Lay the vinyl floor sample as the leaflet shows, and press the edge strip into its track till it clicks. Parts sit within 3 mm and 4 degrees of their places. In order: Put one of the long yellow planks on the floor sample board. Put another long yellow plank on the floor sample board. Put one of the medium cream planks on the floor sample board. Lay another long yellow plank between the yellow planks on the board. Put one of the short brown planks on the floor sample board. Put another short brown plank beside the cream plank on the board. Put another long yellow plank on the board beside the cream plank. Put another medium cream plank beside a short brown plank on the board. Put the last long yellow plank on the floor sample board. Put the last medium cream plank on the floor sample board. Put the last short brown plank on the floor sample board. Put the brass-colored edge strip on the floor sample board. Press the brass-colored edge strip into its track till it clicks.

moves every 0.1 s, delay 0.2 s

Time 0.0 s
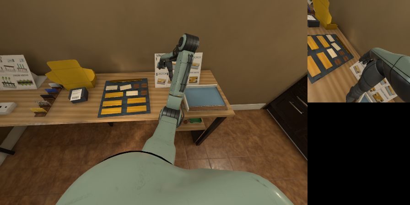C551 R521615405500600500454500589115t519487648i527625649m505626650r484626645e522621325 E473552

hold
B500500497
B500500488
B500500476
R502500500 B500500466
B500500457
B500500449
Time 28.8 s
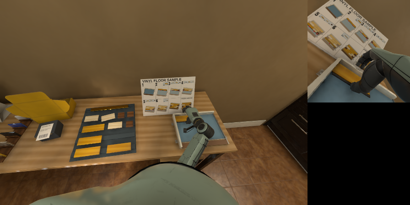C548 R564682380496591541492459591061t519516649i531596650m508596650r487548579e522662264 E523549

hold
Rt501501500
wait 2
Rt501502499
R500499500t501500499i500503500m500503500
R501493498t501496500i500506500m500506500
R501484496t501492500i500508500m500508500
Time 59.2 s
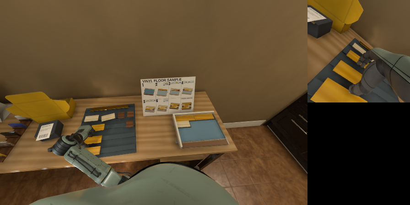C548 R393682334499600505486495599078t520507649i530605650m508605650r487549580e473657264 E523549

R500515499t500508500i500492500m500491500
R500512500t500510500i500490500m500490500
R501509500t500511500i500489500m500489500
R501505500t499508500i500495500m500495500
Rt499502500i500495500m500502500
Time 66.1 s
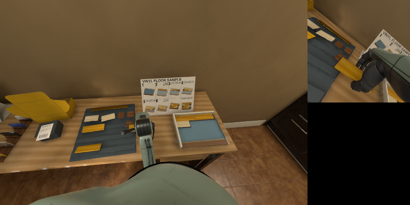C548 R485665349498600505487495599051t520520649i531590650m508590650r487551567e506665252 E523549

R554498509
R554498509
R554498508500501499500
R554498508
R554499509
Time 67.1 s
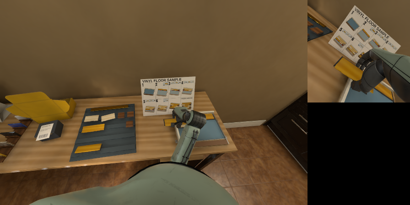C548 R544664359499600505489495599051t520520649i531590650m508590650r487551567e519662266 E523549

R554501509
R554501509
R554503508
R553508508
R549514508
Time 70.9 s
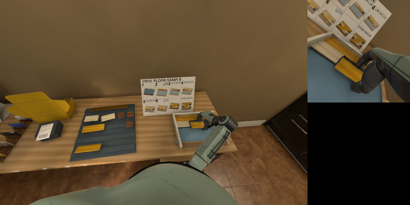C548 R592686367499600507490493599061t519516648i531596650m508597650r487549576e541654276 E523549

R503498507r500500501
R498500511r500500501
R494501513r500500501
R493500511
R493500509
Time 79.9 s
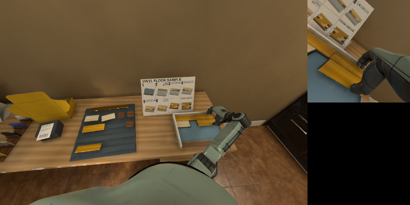C548 R614683378499599517492483598066t518512648i531597650m508597650r487548580e556644285 E523549

R496495494504499501500t506526494
R491487502505499501500t505520496
R485481512505500501500t505515497
R482484523505500501500t505512498
R481494531504499501500t507510499
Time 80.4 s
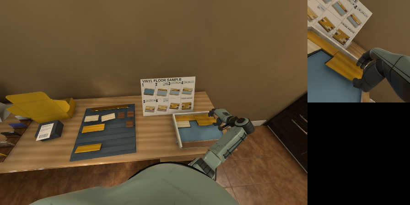C548 R613680372499598521491479597048t519530647i531597650m508597650r487548580e554647280 E523549

R481505536503499501500t509510499
R482514538t512513499
R484522532t514520499
R487528524t517530499
R489529517t520537499
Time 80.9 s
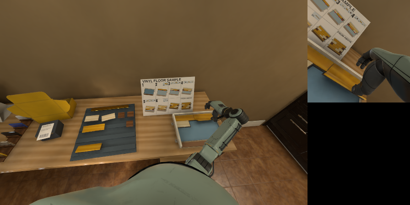C547 R607672386500597523491477597072t511505648i531597650m508597650r487548580e553645289 E523549

R489525515t522544499
Rt524549498
Rt525553497
Rt525555496
R489519515509499505500t526557494
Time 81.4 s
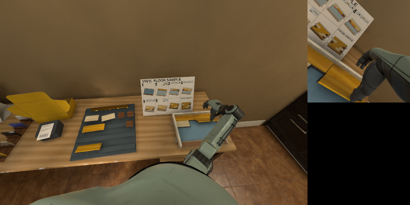C547 R605675388502598519491481598086t510491647i531597650m508597650r487548580e552644291 E523549

Rt527558494
Rt527557494
Rt527555493
Rt527554493
Rt528554493
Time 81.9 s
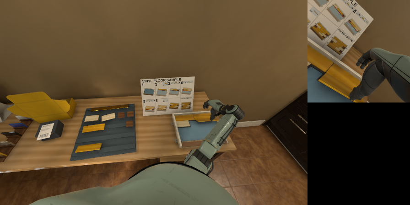C547 R606674388502598519491481598083t512495647i531597650m508597650r487548580e553644292 E523549

Rt528553493
hold
Rt528553493
hold
Rt529553492
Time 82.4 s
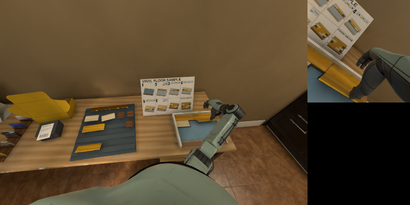C547 R606674388502598518490482598082t514496648i531597650m508597650r487548580e553643292 E523549

hold
Rt529553492
hold
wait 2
Rt522552492
Rt520553492
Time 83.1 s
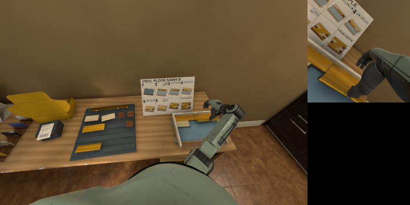C547 R606673388502598518490482598081t521496648i531597650m508597650r487548580e553643292 E523549

Rt517553492
hold
Rt514553492
Rt513553492
Rt511553492
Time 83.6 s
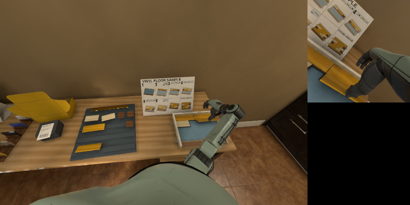C547 R606674388501598518490482598082t526496648i531597650m508597650r487548580e554643292 E523549

Rt510554492
Rt509554492
Rt508554492
Rt507554492
Rt506554492
Rt505554492
Rt505554492
Rt504554492
Rt504554492
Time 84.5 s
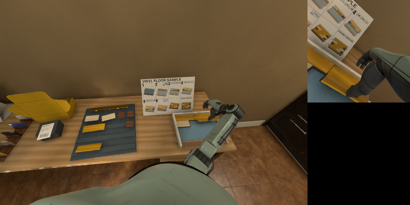C547 R605674388500598518491482598081t523497648i531597650m508597650r487548580e554643292 E523549

R493523517t503554492
hold
Rt503554492
Rt502554492
R494524517
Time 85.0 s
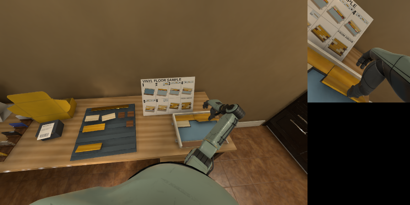C547 R605673388499598517492483598081t521497648i531597650m508597650r487548580e554643292 E523549

Rt502554492
Rt502554492
Rt501554492
hold
Rt501554492
Rt501554492
Rt501554492
Rt500554492
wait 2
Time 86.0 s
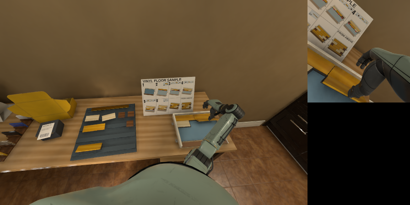C547 R605673388499598517493483598080t518497648i531597650m508597650r487548580e554644292 E523549

Rt500554492
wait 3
R504518505509497501500
R511512494507496501500t500554492
R513510489506496501500
R513512488505497501500
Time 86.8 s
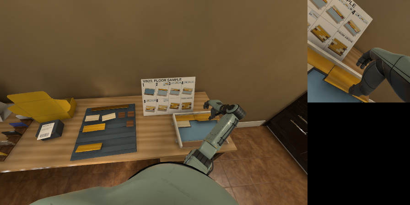C548 R606672385500599516494484598068t521509648i531597650m508597650r487548580e554644290 E523549

R509507486504499501500t500486504
R504504485t501470507
R501509489t502470507
R502513494t502482503
R501516496t501492501
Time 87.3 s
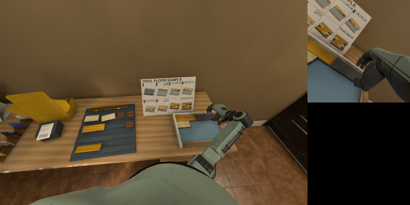C548 R610676377498598520491480598050t518528647i531597650m508597650r487548580e555645284 E523549

R500514497
R498508495
R499504493
R500503489
R501503486
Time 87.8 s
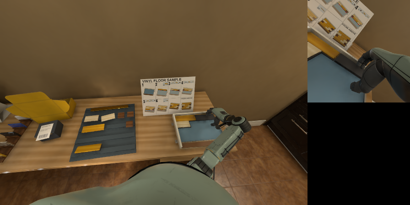C548 R610682374498598520491479597062t519516649i531597650m508597650r487548580e553647281 E523549

R501502484
R500500484
R499500490
hold
hold
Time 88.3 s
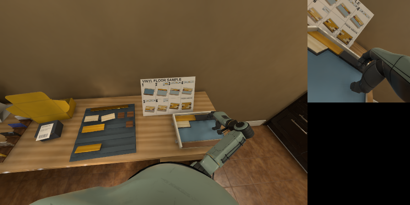C548 R610683366498598521491479597062t519516649i531597650m508597650r487548580e551650276 E523549

hold
hold
R499494500
R496487502501500500500
R488483508504500500500
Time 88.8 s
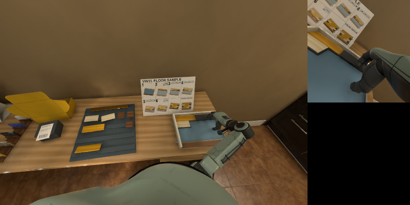C548 R610683366498598520491480598062t519516649i531597650m508597650r487548580e551650276 E523549

R479483513506500500500
R472487518507500501500
R469493521507500501500
R469496522506500501500
R469498522506500501500
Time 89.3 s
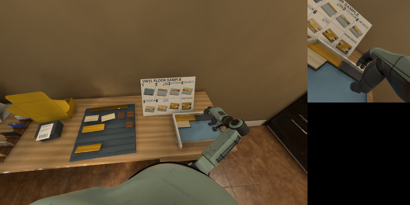C548 R600675373498596529492471595062t519516649i531597650m508597650r487548580e546652275 E523549

R468500523506499500500
R469502522506499500500
R474509519505500501500
R481515515
R490515508502500500500
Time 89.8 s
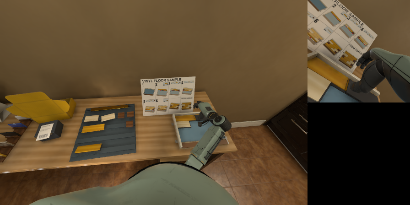C548 R583674385497592539491461592062t519516649i531597650m508597650r487548580e537656275 E523549

R498512502
R504507500
R509502501
R511500501
R512500501
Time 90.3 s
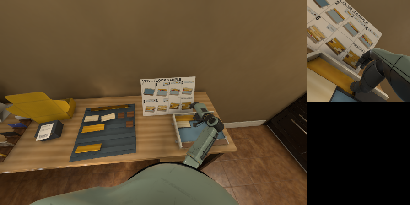C548 R581680389497591541491459591062t519516649i531597650m508597650r487548580e534657275 E523549

R513500501
R514500501
R515500501
R515500501
R514500501
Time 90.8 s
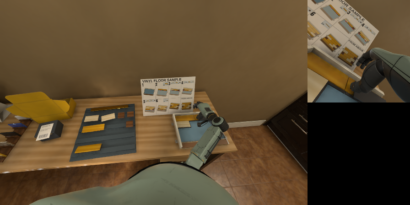C548 R588681389496591541491459591062t520516649i531597650m508597650r487548580e538655277 E523549

R512500501
R511499501
R509499501
R505495500499500500500
R503489499498500499500
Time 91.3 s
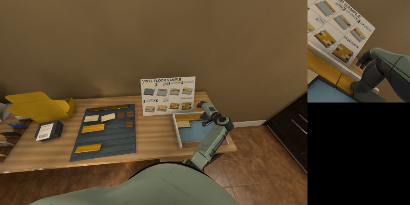C548 R595680390496591541491459591062t520516649i531597650m508597650r487548580e543652279 E523549

R510485498495501497500
R521486496492502496500
R532490495489502494500
R539495495486502493500
R544499496485501493500
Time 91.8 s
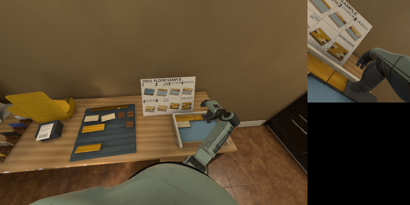C548 R602675388501595533491468594062t520516649i531597650m508597650r487548580e547649283 E523549

R545502497485501493500
R541504499487501494500
R535504500490500496500
R526504501493500497500
R518503501496500498500
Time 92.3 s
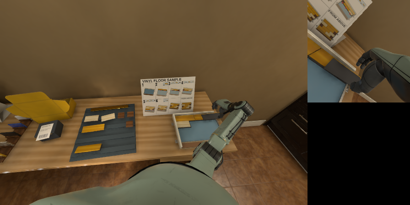C548 R626676386513599507491494599062t520516649i531597650m508597650r487548580e562634294 E523549

R508502501
R502500501
hold
R500500500
hold
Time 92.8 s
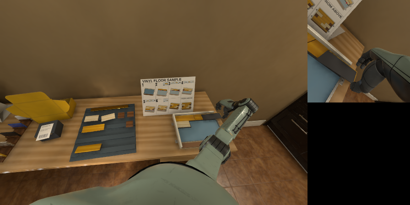C548 R632677386515599502490499600062t520516649i531597650m508597650r487548580e568626298 E523549

Rt500497500i499504501m499494498
Rt500488501i496514502m498479487
Rt500479500i494522500m498463466
Rt500478499i492521498m500464450
Rt500483498i493514497m500481458
Rm501493480
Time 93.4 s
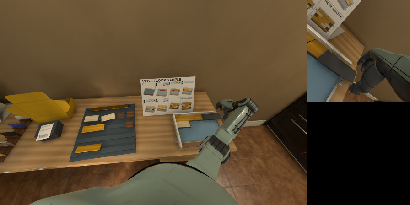C548 R632677386515599502491499600069t520504650i527611652m507574635r487548580e568626298 E523549

Ri497502499m501498490
hold
Rt500501500i499498500
R500502500t500504501i500494501
R500504501t500508501i500491501
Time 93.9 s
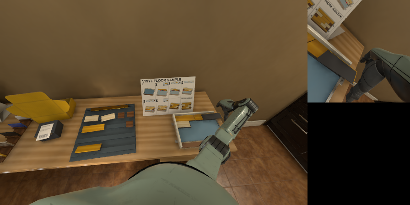C548 R632677386515599502491499600082t519487648i520625649m508552591r487548580e568626298 E523549

R499506501t500510501i500490501
R499508501499499500500t500511500i500490500
R499509500t500510500i500490500
R500508501500499500500t500510500i500489500
R499509501t500505500i500495500
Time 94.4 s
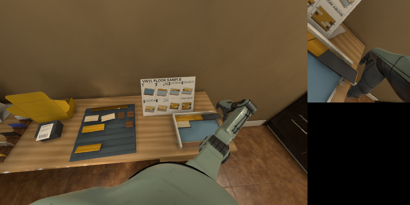C548 R632680386515599502490500600064t520499649i520611650m508552590r487548580e568626298 E523549

R499508501500499499500t500504500i500496500
R499507501t500504500
R500506501501499500500
R500505501t500503500i500496500m500500499r500500499
R500505500500499500500t499500500i499500500m500501500r500500499
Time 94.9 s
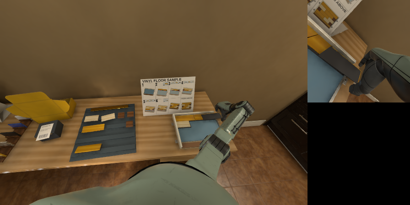C548 R632684387515599501488500599049t520509649i520601650m508552590r487548580e568625299 E523549

R500504500t500501500r499500500
R499503501i500502500r500500501
hold
R500500500m500499500
hold
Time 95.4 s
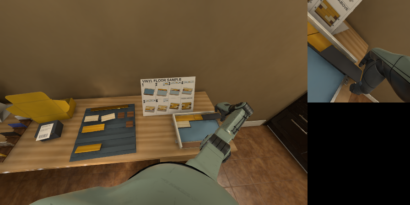C548 R632687387515599502487500599046t520511649i519601650m508553590r486548580e568625299 E523549

hold
Rt500502500i500498500
Rt500505500i500495500
R499499501t500509500i500492500
Rt500511500i500490500
R500500500t500511500i500489500
Rt500502500i500497500m500500499r500500499
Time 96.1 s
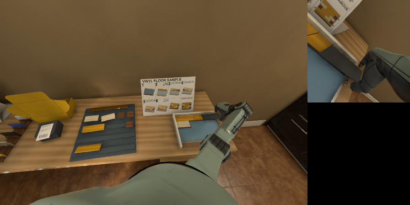C548 R632687387515599502487500599034t520519649i520593650m508552590r487548580e568625299 E523549

Rt500503499i501495499m500500496r500500496
hold
Rt500507499i501493499m500500496r500500496
Rt500508499m500500496r500500497
Rr500500497
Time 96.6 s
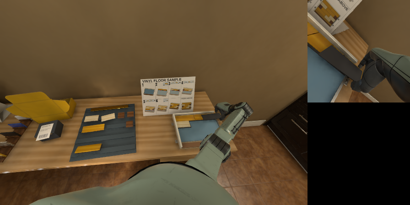C548 R632687387515599502487500599033t520519649i520591650m508552586r487548576e568625299 E523549

Rm501500496r500500497
Rm501500496r500501497
hold
Rm500501498r500501498
hold
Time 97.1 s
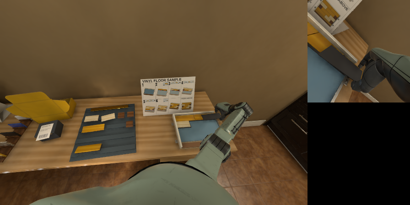C548 R632687387515599502487500599032t520520648i520591650m509552580r487549572e568625299 E523549

Rt501507500m500501499r500501498
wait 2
R499497500
R499495500
R499492500
R499489499
R498485499
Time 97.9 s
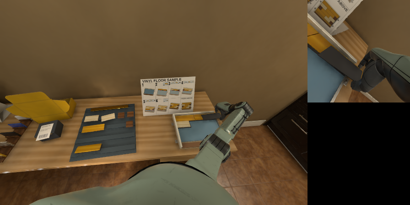C548 R632686387515599502487500599033t520520649i520592650m509553578r487551569e568625299 E523549

R497483499
R495481499
R494481499
R493481498
R492481498
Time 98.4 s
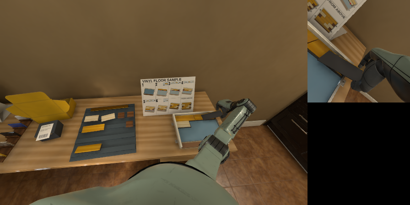C548 R630677387515599502487500599033t520520649i520592650m509553578r487551569e567627298 E523549

R491484498
R492488499
R496493499
R499497500
hold
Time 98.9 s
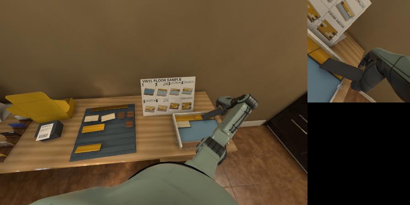C548 R626668386515599502487500599033t520520649i520592650m509553578r487551569e565629298 E523549

hold
R496494499500500499500
R491488498500500498500
R485482497500500496500
R481479496500500494500
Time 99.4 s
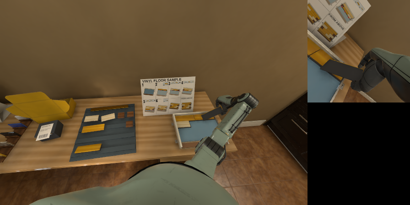C548 R624665385517599502487500599033t520520649i520592650m509553578r487551569e563631297 E523549

R478479495501500493500
R478481492501501492500
R479482488501501490500
R481484484501501489500
R486489478500501489500
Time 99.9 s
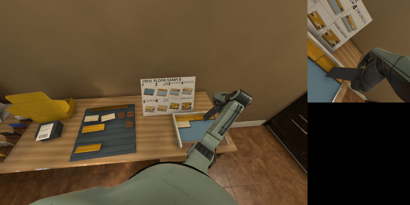C548 R615655382529596504488499599033t520520649i520592650m509553578r487551569e555638295 E523549

R491494474500501491500
R496500471500502493500
R500504472500502494500
R501507482
R500508492499500499500
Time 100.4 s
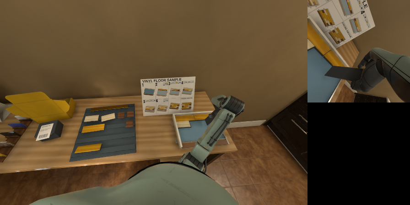C548 R610651369546589505490499600033t520520649i520592650m509553578r487551569e545648286 E523549

R500505498
hold
hold
hold
R506500500500500501500
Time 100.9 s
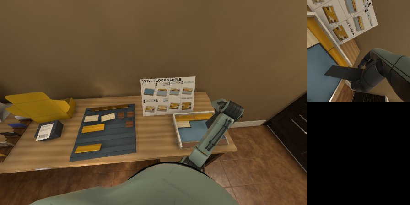C548 R610653365548588505491500600033t520520649i520592650m509553578r487551569e543651282 E523549

R513502500500500502500
R519504501500500504500
R522504502500500505500
R519506502500500504500
R513507501500500503500
